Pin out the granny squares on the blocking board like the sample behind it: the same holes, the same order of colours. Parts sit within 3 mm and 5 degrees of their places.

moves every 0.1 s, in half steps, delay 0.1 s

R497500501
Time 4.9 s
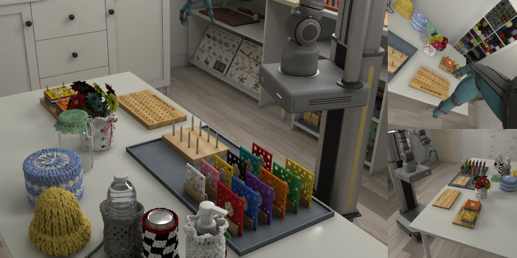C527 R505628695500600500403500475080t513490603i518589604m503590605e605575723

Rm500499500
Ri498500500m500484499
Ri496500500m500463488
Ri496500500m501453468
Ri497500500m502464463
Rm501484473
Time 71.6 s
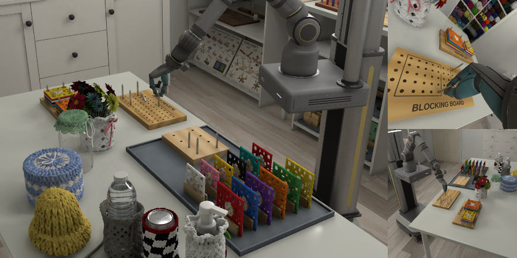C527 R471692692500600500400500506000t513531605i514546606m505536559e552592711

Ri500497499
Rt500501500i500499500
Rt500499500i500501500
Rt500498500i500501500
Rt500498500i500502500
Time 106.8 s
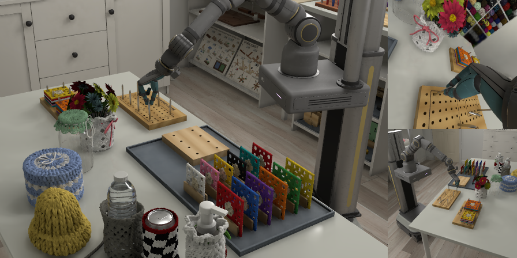C527 R464687665500600500400500506000t512530605i514545606m506537559e547601704

hold
R500498500
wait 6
R497500501
R496502500
hold
R497502501
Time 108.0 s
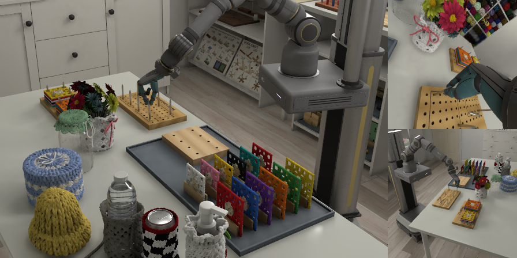C527 R464687665500600500400500506000t512530605i514545606m506537559e547601704

R499504502
R499506502
R500506500
hold
hold
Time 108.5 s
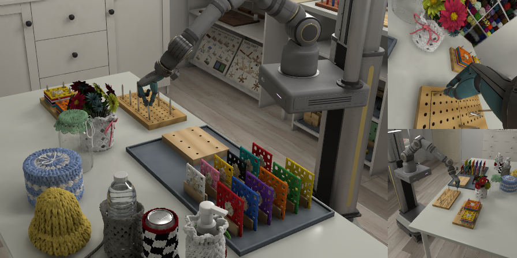C527 R464689665500600500400500506000t512530605i514545606m506537559e546602703

hold
R502506501
R502514501
R504518502
R504516502
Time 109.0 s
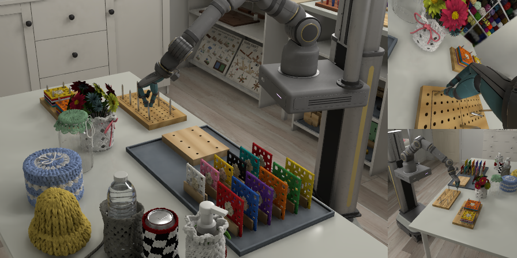C527 R464690665500600500400500506000t512530605i514545606m506537559e546602703

R504510502
hold
hold
hold
Rt501504499i500499499
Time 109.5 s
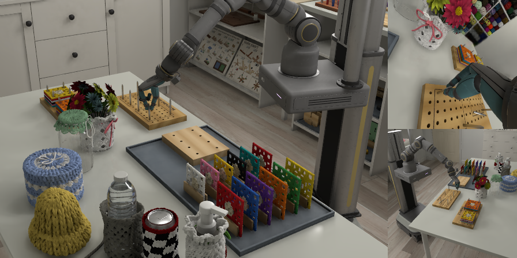C527 R464692665500600500400500506000t512530605i514545606m506537559e546602702

Rt500501500i500499500
Rt500499500i500501500
Rt500499500
Rt500498500i500503501
Rt500498500i499504501
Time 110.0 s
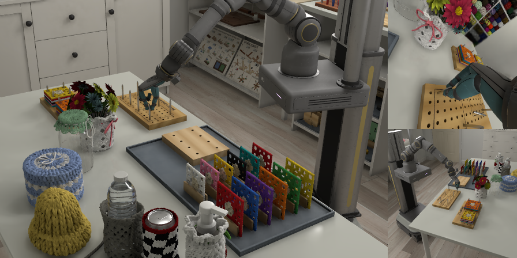C527 R464692665500600500400500506000t512528606i514545606m506537559e546602702

Rt500495499i498510500m500500501
Rt501493499i499511499m500500502
Rt500496499i499508499
Rt500499500m500500502
Ri500501500
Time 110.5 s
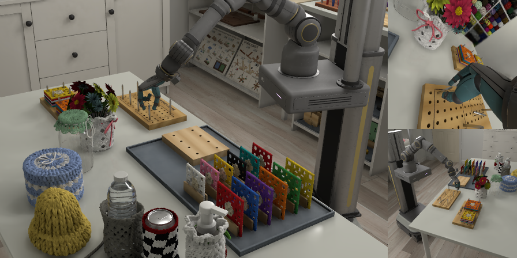C527 R464692665500600500400500506011t513522604i512556606m506537561e546602702

hold
hold
hold
hold
R499496502
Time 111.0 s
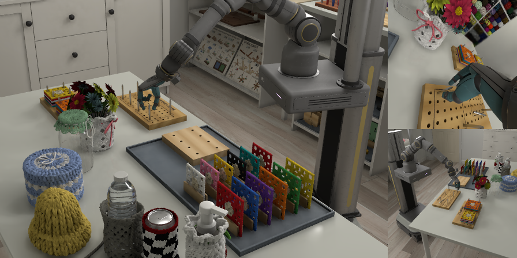C527 R464692665500600500400500506011t512523605i513556606m506537562e546602702

hold
R499492502
R500488500
R500474500
R499456502
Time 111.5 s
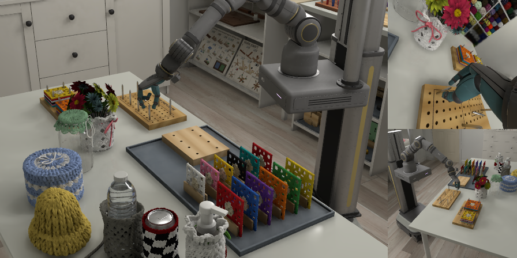C527 R464690665500600500400500506011t512523605i513556606m506537562e546602703

R499434502
R502420501
R502424501
R500438500
R499462502
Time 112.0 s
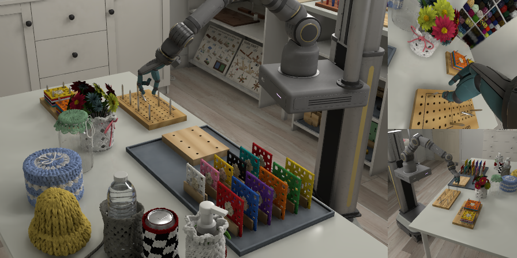C527 R465677665500600500400500506011t512523605i513556606m506537562e549597706

hold
R499494502
hold
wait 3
Rt500499500i500501500m500500501
Rt500492501i500510501m499500508
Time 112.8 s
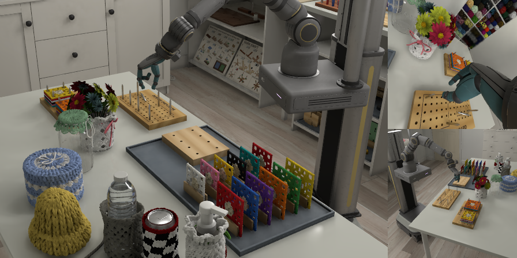C527 R464673665500600500400500506011t512523605i513556606m506537562e551595706

Rt500480501i501521501m498512529
Rt500472499i504527499m497531539
Rt500474498i503522498m498549533
Ri504514497m500538515
Rm501526502
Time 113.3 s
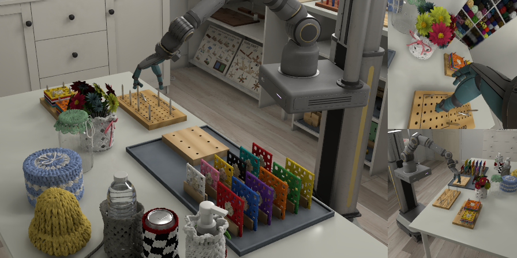C527 R464674665500600500400500506078t512493604i516587605m503578606e550595706

Rm501511499
hold
R501498503m500502500
R502498505 B501501500
R504498510 B503503500
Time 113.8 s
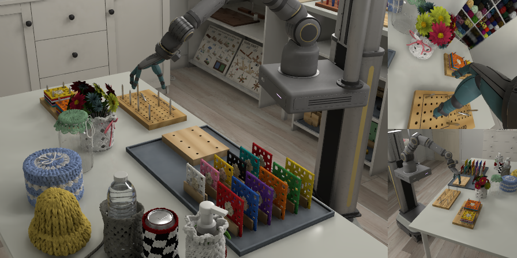C527 R465673665500600500400500506080t512490603i518586605m504589605e551595706

R505500513 B505505500
R508500516 B506507500
R510500522 B507508500
R513500527 B508509500
R514500530 B510510500
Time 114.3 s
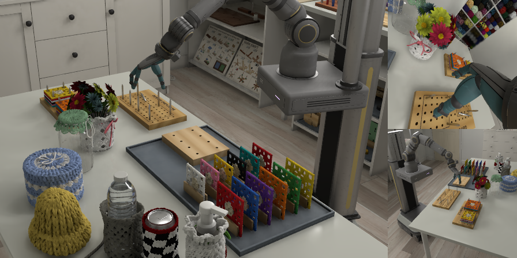C527 R464673664500600500400500506080t512490603i518586605m504589605e550593704

R515500532 B510511501
R517500533e513482521 B511511501
R518498534 B511512500
R518498536 B511512500
R518500534 B511512500
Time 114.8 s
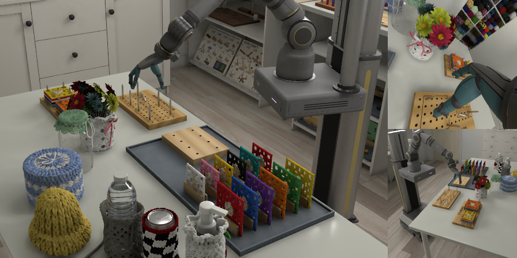C527 R464673664500600500400500506080t512490603i518586605m504589605e549589700

R518498534 B510511500
R516500533 B510510500
R515500530 B509509500
R513500527 B508508500
R510500522 B507507500
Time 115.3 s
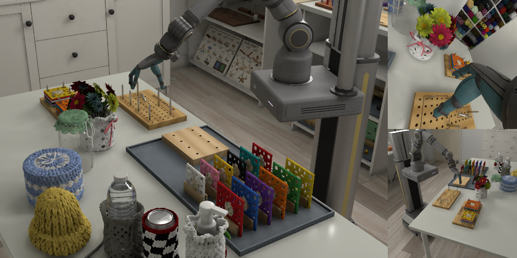C527 R464673664500600500400500506080t512490603i518586605m504589605e550586697

R509498519 B505506501
R507500514 B504505501
R504498510
hold
hold
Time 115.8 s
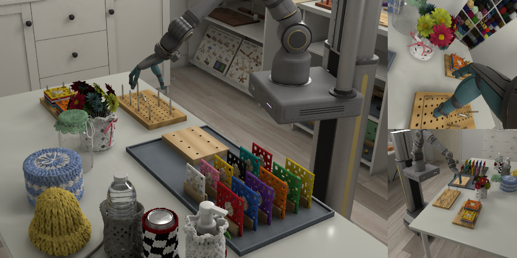C527 R464673664500600500400500506080t512490603i518586605m504589605e550585695

hold
R500500500
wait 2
R516500483t500509501i500498500m500496500
R533500462500498500500t500514501i500492500m500491500
R559498427504496500500t500516501i500490500m500488500
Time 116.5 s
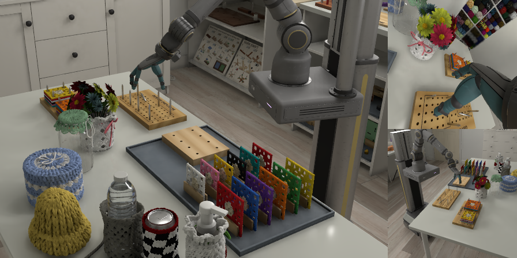C527 R466674662500600500400500506074t512497604i517583606m504585605e551584694

R574496401509494499500t500514500i500492499m500488500
R590496380512490498500t500513500i500491499m500488500
R598496372513488499500t500513500i500489500m500488500
R603498370512482503500t500512500i500488500m500488500
R609498370508478506500t500510500i500488500m500488500
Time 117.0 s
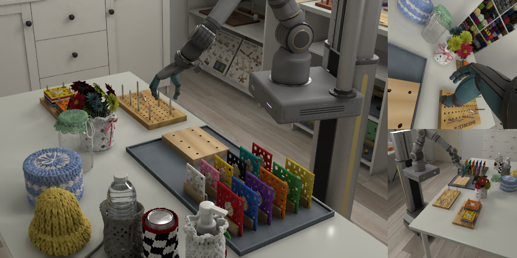C527 R483673640500600507400500500040t512515604i517568605m504568605e556583687

R612498374504472510500t500502500i500489500m500489500
R617498378498466514500t500502500i500495500m500495500
R621500379493460517500t500499500i500499500m499500500e527498472
R622502382487454516500t500502500i500499500m500500499
R620504381484452513500t501500500i500499500m500499500
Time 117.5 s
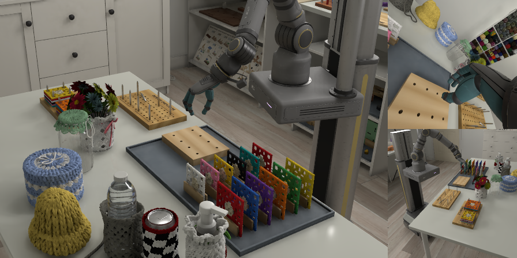C527 R507673613488599506403490476024t512521604i517558605m503558605e562583678

R619504383483450510500t500502500i500498500
R615508382484458506500
R609510386487466505500t500503500i500498500
R593520398490480502500i500498500
R576528417t500500501i501500500m500499500
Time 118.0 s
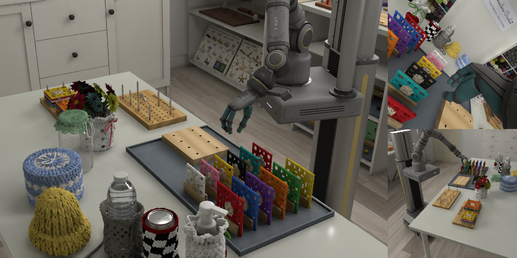C527 R533675585482598490417480449019t513524604i517555605m504557605e564586668

R549534447t500499500i500501500
R524536473i500501500
hold
R500512500
hold
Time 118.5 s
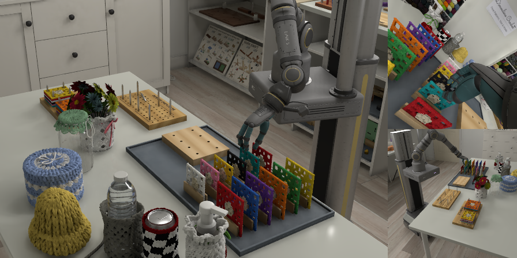C527 R540681578482598489417479448020t513523604i518555605m504556605e564592661

hold
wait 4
R497524503500498500500t500505500i500495500m500495500
R496544505500496500500
R498548504i500494500m500495500
R498530504t500504500i500494500m500495500
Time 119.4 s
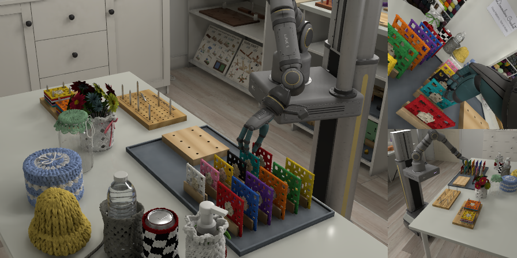C527 R540684578482598489418479447014t513526604i518552606m504553605e563593659

Rt500504500i500494500m500495500
R499504502t500504500i500494500m500495500
Rt500504500i500494500m500495500
Rt500501500i500497499m500498500
Rt500505498i500495498m500499499
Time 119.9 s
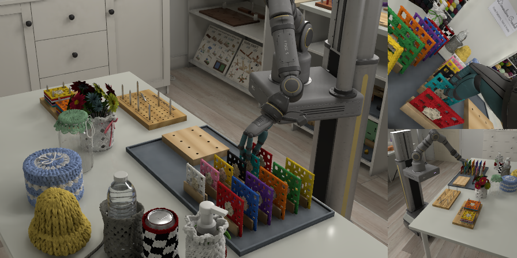C527 R540688578482598489418479447003t513530605i518546606m504546606e563595658

R497496501t501509497i500495498
R497474501i500497498m500499499
R497442503t501509497
R496398509503500499500
R492364525507502499500
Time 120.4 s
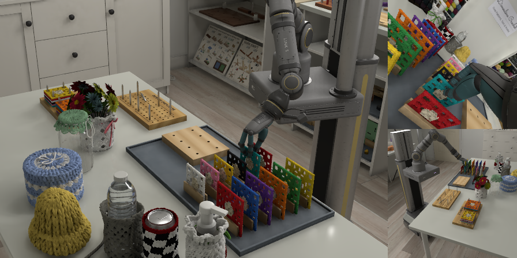C527 R540683579482598489418479447003t513528605i518543606m504544605e564591662

R478354558512508497500
R464366595516516494500
R448406632509532484500
R438442652497548477500
R432472656483564469500
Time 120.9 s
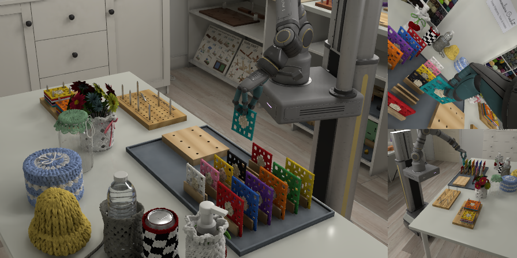C527 R533657596487599497411487456002t512529605i518542605m504545605e574578683

R432488649469574465500t502509498i500499499m500499499
R432498641460580461500
R430502633454582461500
R428504628452582460500
R425506625450582459500
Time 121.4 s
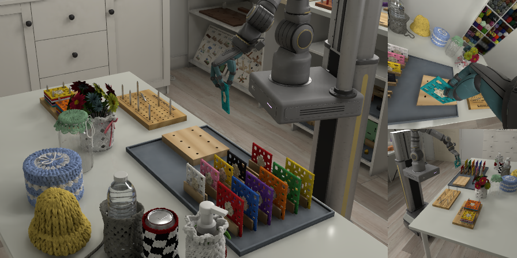C527 R521655623505597477400506503002t512529605i518542605m504545605e584574694

R422508623446582458500
R421512621444582457500
R418516617444584459500
R418520613444584459500
R416522610445586461500
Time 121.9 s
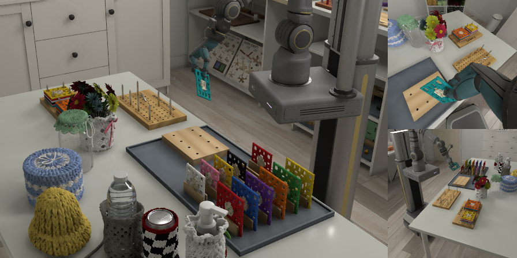C527 R503656650505574433430550551002t512529605i518542605m504545605e584574699

R416526610446586464500
R417528608447588467500
R418530606447588471500
R419532605447590476500
R419532605448590480500
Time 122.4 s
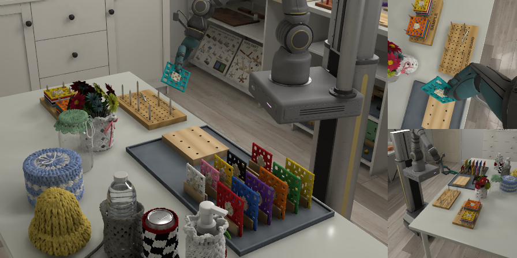C527 R486661670475548416478582553002t512529605i518542605m504545605e573576698

R415536608445590486500t503509497i499499499
R413540613447588491500
R410550620452578499500
R409562622460562507500
R426578603474540511500
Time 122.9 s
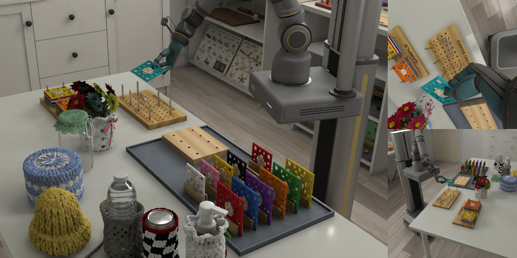C527 R466668694428522434512597519002t513529605i517543606m504545604e556581701

R446588575487522510500
R472580540
R489562517
R497536501
hold
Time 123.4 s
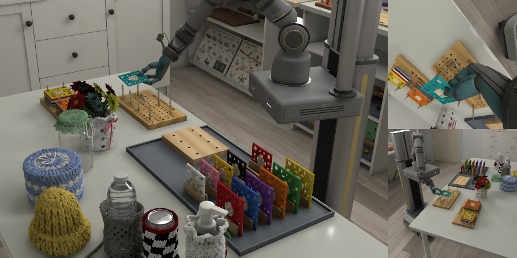C527 R455684710416511447509599505002t513529605i517543606m504545604e540593709

hold
hold
hold
hold
hold
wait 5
